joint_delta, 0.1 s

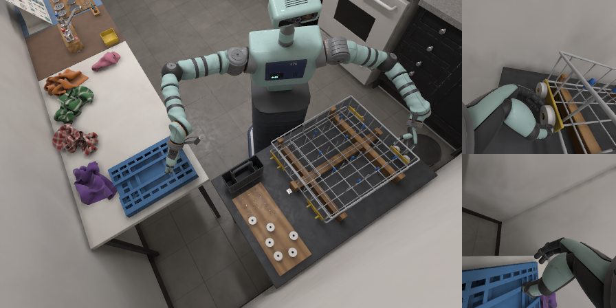R joints 86 93 -80 91 89 -81 61, 526 -532 1101, -12 -32 -94, 94 -34 0, 45, tips 13 10 105, 20 68 105, 6 68 105. L joints -10 66 10 80 130 -53 38, 424 528 917, 34 -81 -48, -79 -52 33, 34, tips 12 -16 104, 21 -63 106, 5 -62 105. Torso joints 278. Base. Camera 990 -190 2101, -45 -7 -89, 2 100 -10

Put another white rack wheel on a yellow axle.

Rt501500500i500500500 L500500500500500500499506t500504500i499496500m500496500 B500500500
